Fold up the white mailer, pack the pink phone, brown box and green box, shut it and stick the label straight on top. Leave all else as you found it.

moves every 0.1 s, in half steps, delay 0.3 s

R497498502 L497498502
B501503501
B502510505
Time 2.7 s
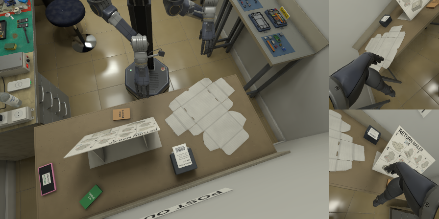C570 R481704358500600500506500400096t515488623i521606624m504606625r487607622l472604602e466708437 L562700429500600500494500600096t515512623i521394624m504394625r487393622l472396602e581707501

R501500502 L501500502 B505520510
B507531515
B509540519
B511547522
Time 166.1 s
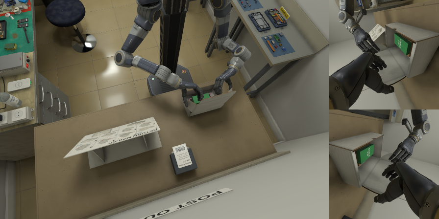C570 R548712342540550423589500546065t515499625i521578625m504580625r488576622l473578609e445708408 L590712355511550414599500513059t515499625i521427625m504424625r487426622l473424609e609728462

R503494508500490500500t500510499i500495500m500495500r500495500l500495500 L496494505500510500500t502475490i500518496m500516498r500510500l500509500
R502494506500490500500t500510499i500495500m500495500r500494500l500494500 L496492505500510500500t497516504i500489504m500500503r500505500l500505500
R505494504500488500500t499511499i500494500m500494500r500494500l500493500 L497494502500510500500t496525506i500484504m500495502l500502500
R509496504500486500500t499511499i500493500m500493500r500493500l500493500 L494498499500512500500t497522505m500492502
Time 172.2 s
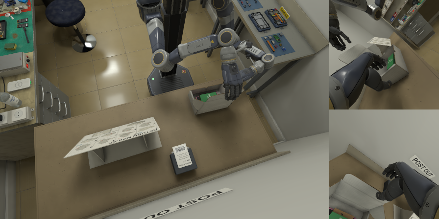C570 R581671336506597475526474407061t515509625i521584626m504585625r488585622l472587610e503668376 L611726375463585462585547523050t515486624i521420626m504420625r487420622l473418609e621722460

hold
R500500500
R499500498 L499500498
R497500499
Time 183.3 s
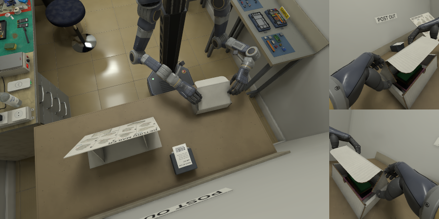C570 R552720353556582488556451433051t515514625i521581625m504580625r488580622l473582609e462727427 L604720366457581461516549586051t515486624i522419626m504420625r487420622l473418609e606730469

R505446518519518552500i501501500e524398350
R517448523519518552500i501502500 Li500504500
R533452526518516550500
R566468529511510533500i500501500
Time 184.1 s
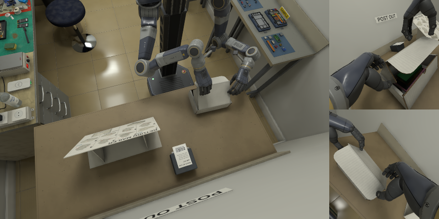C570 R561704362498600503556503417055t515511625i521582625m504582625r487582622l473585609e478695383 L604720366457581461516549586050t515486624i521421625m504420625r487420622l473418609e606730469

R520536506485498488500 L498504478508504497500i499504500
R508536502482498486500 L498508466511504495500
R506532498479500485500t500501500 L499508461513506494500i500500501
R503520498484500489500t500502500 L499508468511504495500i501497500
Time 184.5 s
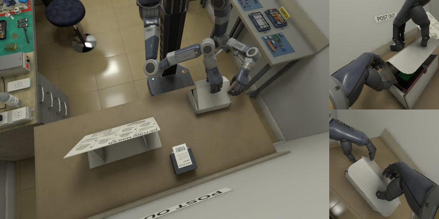C570 R575709365501600497556497417056t515511625i521582625m504582625r487582622l473585609e490694382 L605721365457582463517547586049t515486624i521423625m504420625r487420622l473418609e607729468

R501512497491500494500 L497510481505502497500
R499512498495500496500 L497512492
R497516499494500494500t501503500 L499510498500500500500i500499500
R495524503487500491500
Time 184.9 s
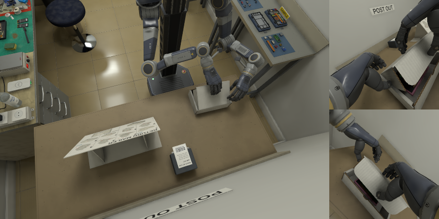C570 R577714365510598485555482419057t515510624i521582625m504582625r487582622l473585609e486701386 L605723357458587472522539589049t515486624i521422625m504420625r487420622l473418609e615725460

R493530507481500488500e467532526 L497508499
R492534510479500485500t501504500
R490532511479500485500
R494520509487500491500 Lt498502500
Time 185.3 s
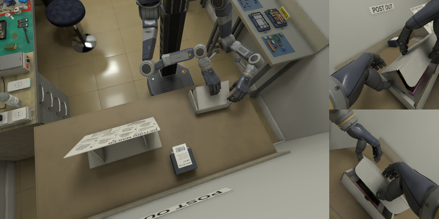C570 R577718365515596478554473420057t515510624i521582625m504582625r487582622l473585609e483705389 L605724357459587473522539589049t516485624i521421625m504420625r487420622l473418609e615724459

R497510502496500498500
R499504498i500497500
Rt500503500 Lt497502501
R497504499501500502500
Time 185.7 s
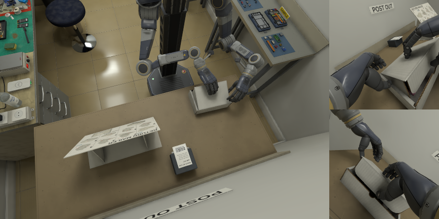C570 R576722367523591466551459424056t515512624i521584625m504582625r487582622l473585609e476712396 L605724357459587473522539590049t516485624i521421625m504420625r487420622l473418609e615725459

R498508504513500509500i499497500 Lt497503500
R498514508524500516500i499496500 Lt497503500
R498516508530500521500 Lt497503500
R498516508533500522500
R498518508530498521500i500495500m501498500e528474477
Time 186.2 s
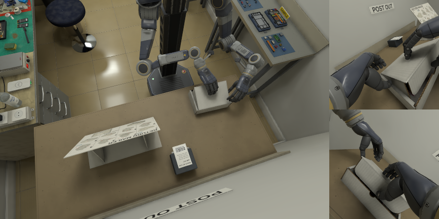C570 R576723367521593469552463423057t516511624i521584625m504583625r487582622l473585609e477711395 L605724357459587473522538590049t516485625i521421625m504420625r487420622l473418609e615724459

R497520507525498517500t499500500e522478482 Lt496503500
R498512504515500509500t499498500i501496500m500498500
R498504501m500498500
R498502501501500502500t500498500i501499500
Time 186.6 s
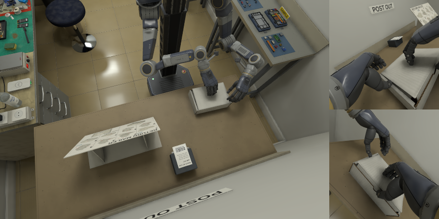C570 R576726370506599490556489418054t516514624i520582625m504583625r487582622l473585609e484706390 L605724357459587473522538590050t516485624i521421625m504420625r487420622l473418609e615724459

Lt495503500
R498498501i500501500 L498504501
R497478507 L502484506t495504500e511496503
R496450512i500501500 L505458516
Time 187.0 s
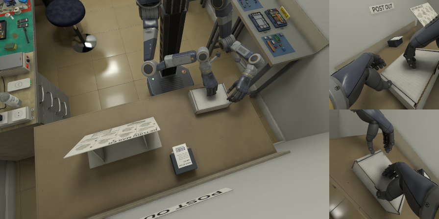C570 R575727370502600497556496417054t515512624i521579625m504582625r487582622l473585609e485705389 L605724357459587473522538590050t516485624i521421625m504420625r487420622l473418609e615725459

R494426520i500502500m500501500 L508428528t501500500
R492418529 L511418536t503498500
R492446521 L506444525t503497500
R495482508 L501480509t502498500
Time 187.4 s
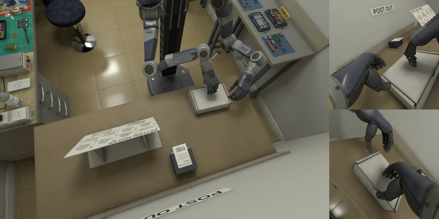C570 R575718372502600497556497417054t515512624i521581625m504581625r487582622l473585609e488701386 L606716360459587473522539590053t511488624i521421625m504420625r487420622l473418609e618723459

hold
hold
hold
R485502476497480514500i500501500r500501500
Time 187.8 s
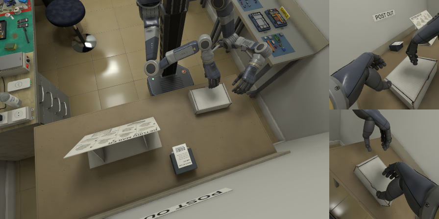C570 R574711375502600497556497417055t515512624i521582625m504582625r487582622l473585609e490699385 L607708363459587472522539589050t514486624i521421625m504420625r487420622l473418609e621722458

R470506448494458528500e466466479
R464508435494452532500
R464508435495452534500
R464508440495452534500
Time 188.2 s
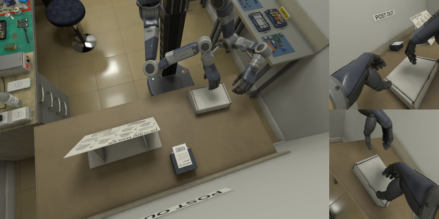C570 R572712371495600495565500424055t515512624i521582625m504582625r487583622l473585609e489698384 L607708363458587472522539589050t514486624i521421625m504420625r487420622l473418609e621722458

R464506440492452533500
R464506440492452533500
R463508441494452532500
R463510441494450532500
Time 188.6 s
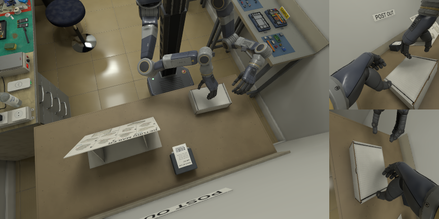C570 R564714356473595486586517452055t515512624i521582625m504582625r487583622l473585609e483689380 L607709362458587473522539589050t514486624i521421625m504420625r487420622l473418609e621721458

R463508441492450533500
R461508442492452533500e498466489
R461510442494452535500
R460508440494452535500
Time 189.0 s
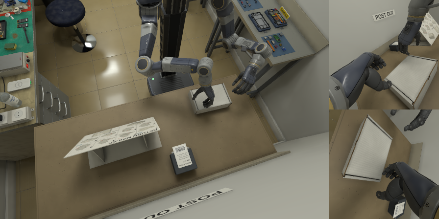C570 R555716342459585468591538484055t515512624i521582625m504582625r487583622l473585609e481682377 L607709363458587472522539589050t514486624i521421625m504420625r487420622l473418609e620722459

R463508441494450532500
R461510442494450532500
R459510443492452533500
R458508441492452533500
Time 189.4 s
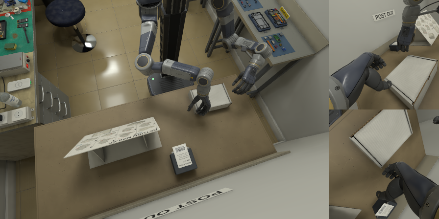C570 R547717328453572448579561513055t515512624i521582625m504582625r487583622l473585609e481676375 L607709363458587473522539589050t514486624i521421625m504420625r487420622l473418609e621722458

R458508441495450534500
R458508441495450534500e501482497
R460508440492452533500
R457508440492452533500
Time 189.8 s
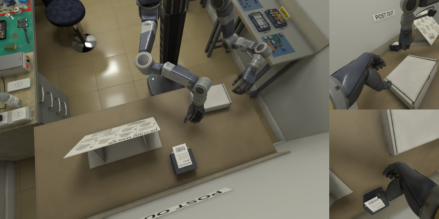C570 R538719314460558429552578534055t515512624i521582625m504582625r487583622l473585609e481672374 L607709363458587472522539589050t514486624i521421625m504420625r487420622l473418609e621722458

R455508441495450534500
R455508441495450534500
R459506443493454530500
R474504467496472519500
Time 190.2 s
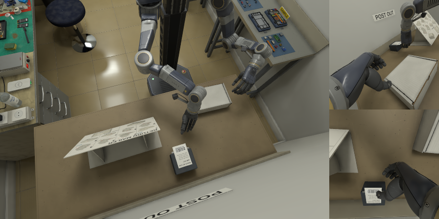C570 R530721299476546415515589543055t515512624i521582625m504582625r487583622l473585609e480670374 L607709363458587472522539589050t514486624i521421625m504420625r487420622l473418609e620721459

hold
R499498503
hold
R500500500499498498500t500504500i500496500m500496500r500496500l500496500
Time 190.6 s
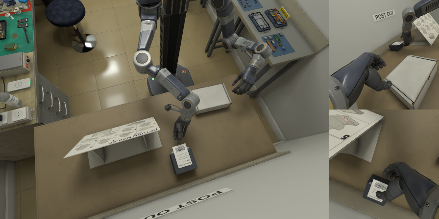C570 R524722289492540409488590541055t515512624i521582625m504582625r487583622l473585609e478670374 L607709362459587473522539589050t514486624i521421625m504420625r487420622l473418609e620721459

R502508485501490494500t500505500i500495500m500495500r500495500
R504516469502482492500t500505500i500495500m500495500r500495500l500496500
R508520467501486494500t500504500i500495500m500495500r500495500l500496500
R509520473501494497500t500504500i500495500m500495500r500495500l500496500
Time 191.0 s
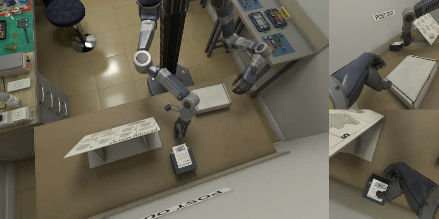C570 R525722288494540409488591540051t515514624i521580625m504580625r487581622l473582609e478670374 L607709363458587472522539589050t514486624i521421625m504420625r487420622l473418609e620721459

R509516480t500504500i500495500m500495500r500495500l499496500
R506512487t500504500i500495500m500495500r500495500l499496500
R501506494t500504500i500495500m500495500r500495500l500496500
Rt500504500i500495500m500495500r500495500l500495500
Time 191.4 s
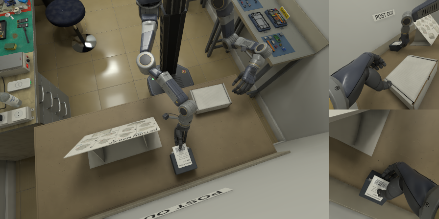C570 R527727281502541409488591541038t515520624i521573625m504572625r487574622l473577609e484672374 L607709362459587473522539589050t514486624i521421625m504420625r487420622l473418609e620721459

Rt500505500i500495500m500495500r500495500l500495500
Rt500505500i500495500m500495500r500495500l500495500
R499498503t500505500i500495500m500495500r500495500l500495500
Rt500505500i500495500m500495500r500495500l500495500
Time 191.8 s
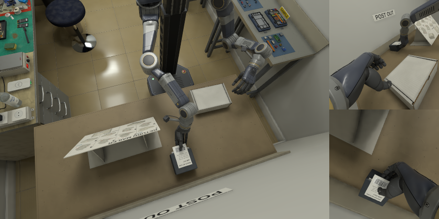C570 R527728279502541409488591541028t515524625i521567625m504567625r488568622l472571609e486673374 L607709363459587472522539589050t514486624i521421625m504420625r487420622l473418609e620721459

Rt500505500i500495500m500495500r500495500l500495500
Rt500505500i500495500m500495500r500495500l500494500
Rt500505500i500494500m500495500r500495500l500494500
Rt500505500i500494500m500495500r500495500l500494500
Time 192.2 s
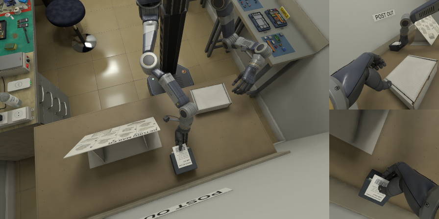C570 R527728279502541409488591541014t515531625i521560626m504559625r487561622l472564609e486673374 L607709363458587473522539589050t514486624i521421625m504420625r487420622l473418609e620721459

Rt500505500i500494500m500495500r500495500l500494500
Rt499505500i500495500m500496500r500495500l500495500
Rt499505500
Rt500502499i500497499r500496500l500496500
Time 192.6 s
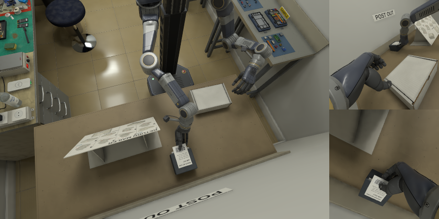C570 R527728279502541409488591541003t516536625i521554626m504554625r487555622l472557609e486673374 L607709363458587473522539589050t514486624i521421625m504420625r487420622l473418609e620721459

Rt501509497i499495498m500498499r500495500l500495500
Rt502516494i499493497m500497498
R498496501t502520492i499493497m500496497r500497499
R498482501m500497498
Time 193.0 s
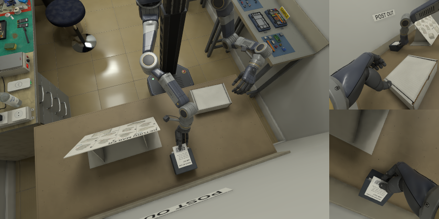C570 R527728280502541409488591541000t515537625i521550626m504551626r487551622l472552610e486673374 L607709363459587472522539589050t514486624i521421625m504420625r487420622l473418609e620721459

R500466500
R501452494m500493497r502493497
R503440489t503517494i500495498m501489494r503489495
R504432488
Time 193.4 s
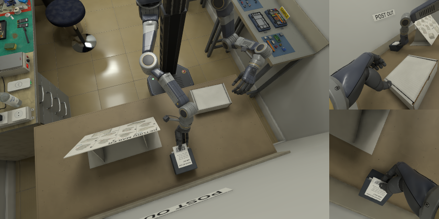C570 R527727280502542409487590541000t515539624i521548625m504554627r486553624l472549609e486672374 L607709362458587473522539589050t514486624i521421625m504420625r487420622l473418609e620721459

R505426490t503516494i499496498m501493496
R502416496t503517493i499495498r501492496e521452496
R498422501e512454497
R496450500e510474501
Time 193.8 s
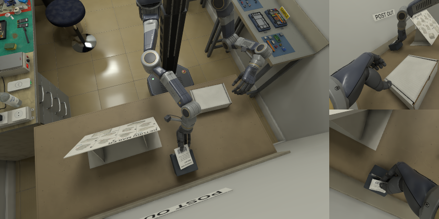C570 R528715276502541409487591540000t515539624i521548625m505552625r488547622l472549609e488667374 L607709362459587473522539589050t514486624i521421625m504420625r487420622l473418609e620721459

R498486501e508496502
hold
hold
B500501500
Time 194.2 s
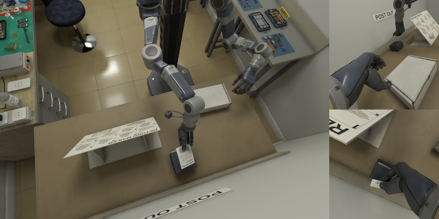C570 R528701275502541409488591541000t515539624i521548625m505552625r488545620l472549609e490659373 L607708363458587472522539589050t514486624i521421625m504420625r487420622l473418609e621722458

B498509497
B496524492
L505500504500500500500 B494536487
L513500509 B494539487
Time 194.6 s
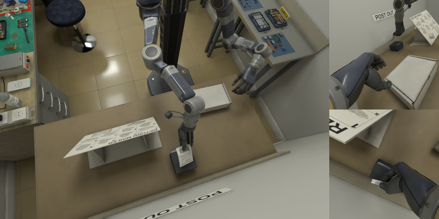C570 R528702276502541409488591541000t515539624i521548625m505552625r488545620l472549609e490659373 L607709363459587473522539589050t514486624i521421625m504420625r487420622l473418609e621722458

B494531490
B497516495
hold
hold
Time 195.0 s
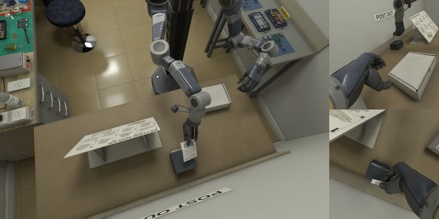C570 R536701283499541409489591541000t515539624i521548625m505552625r488545620l472549609e499659380 L617709367458587474525539589050t515486624i521421625m504420625r487420622l473418609e632722461

hold
hold
hold
hold
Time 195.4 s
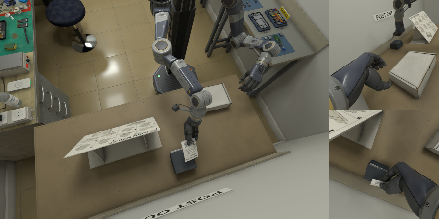C570 R534703283498541409490591541000t515539624i521548625m505552625r488545620l472549609e502659383 L616709366458587475526538589050t515486624i521421625m504420625r487420622l473418609e635722462

hold
hold
hold
R515502535t504517493i499496498m500493496 L485496495504514488500t500497500i500502500m500503500r500503500l500502500
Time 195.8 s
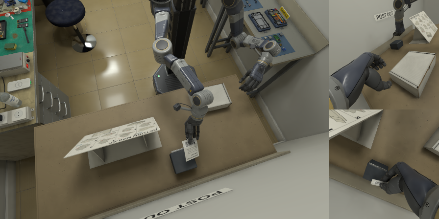C570 R536702283498541409489591541000t515539624i521548625m505552625r488545620l472549609e502659382 L618709367457587474526539589050t515486624i521421625m504420625r487420622l473418609e635722462

R533504571497500499500 L474494488511528476500t501496500m500501500r500505500l500505500
R539506589 L465492482512534471500t500499500m500502500r500502500l500501500
R545508597497502499500 L458492479514538465500t501493499i500504499m500502499r500503500l500502500
R550510606497502499500e476500503 L456492478514542463500t502479495i499511498m500507498
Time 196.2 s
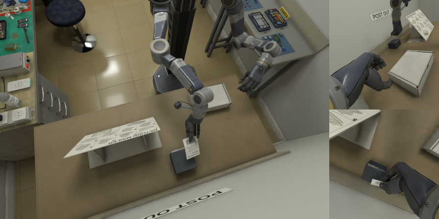C570 R538702288499541409489591541000t515539624i521548625m504552625r488545620l472549609e499659382 L616708366461590480534535587048t515484624i521422625m504422625r487421622l473420609e637720460

R552510609497500499500 L456492478516544462500t500498500i500501500m500501500
R552508609497500499500 L458494482515540464500t499506501i500498501m500501501
R552508609 L464494485512534471500m500499501
R552508609497502499500 L475496490509524480500
